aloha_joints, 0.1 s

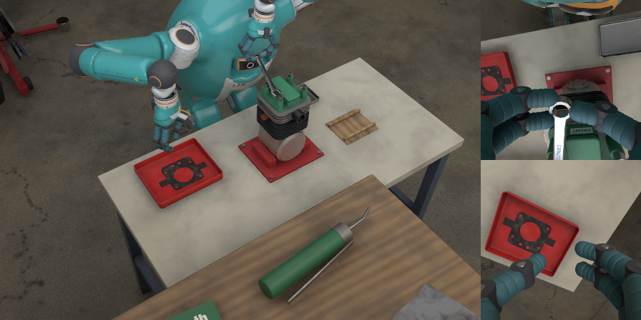R joints 100 116 -48 110 114 -104 88, 392 -436 274, 0 -1 -100, 48 -88 1, 28, tips 0 -23 145, 12 22 147, -12 22 147. L joints 169 44 -90 113 -38 72 173, 267 -63 312, -6 -10 -99, 23 97 -11, 10, tips 0 16 130, 12 -11 130, -12 -13 131. Torso joints 343. Base. Camera 1367 -857 1374, -55 37 -75, 56 83 -1
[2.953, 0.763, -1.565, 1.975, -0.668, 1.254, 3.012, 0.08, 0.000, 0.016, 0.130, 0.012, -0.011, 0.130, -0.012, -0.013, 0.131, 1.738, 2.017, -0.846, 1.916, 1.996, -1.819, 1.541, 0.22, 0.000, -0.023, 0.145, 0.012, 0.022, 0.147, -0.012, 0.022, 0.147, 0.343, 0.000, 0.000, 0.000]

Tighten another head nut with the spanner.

[2.946, 0.762, -1.570, 1.969, -0.675, 1.256, 3.004, 0.00, 0.000, 0.004, 0.124, 0.012, -0.001, 0.125, -0.012, 0.000, 0.121, 1.738, 2.017, -0.846, 1.916, 1.996, -1.819, 1.541, 0.22, 0.000, -0.023, 0.145, 0.012, 0.021, 0.147, -0.012, 0.022, 0.147, 0.343, 0.000, 0.000, 0.000]
